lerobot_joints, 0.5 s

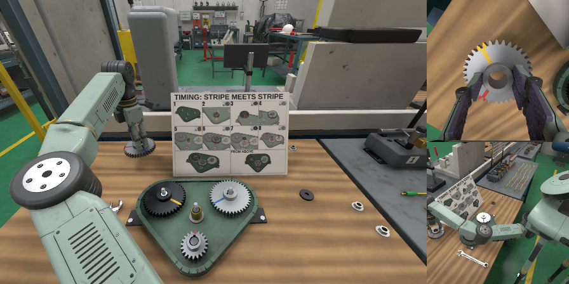R joints -68 104 81 55 83 105 43, 719 415 103, 0 1 -100, -52 -86 -1, 47. Torso joints 587. Base. Camera 243 19 484, 80 18 -57, 22 -98 0
{"j1.pos": -68.5, "j2.pos": 104.4, "j3.pos": 81.1, "j4.pos": 55.0, "j5.pos": 83.2, "j6.pos": 105.2, "j7.pos": 42.6, "grip.pos": 39, "t1.pos": 587.0, "forward.pos": 0.0, "left.pos": 0.0, "turn_left.pos": 0.0}

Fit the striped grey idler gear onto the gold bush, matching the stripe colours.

{"j1.pos": -83.5, "j2.pos": 109.2, "j3.pos": 79.6, "j4.pos": 82.2, "j5.pos": 72.3, "j6.pos": 102.3, "j7.pos": -19.7, "grip.pos": 31, "t1.pos": 587.4, "forward.pos": 0.0, "left.pos": -0.1, "turn_left.pos": 0.0}
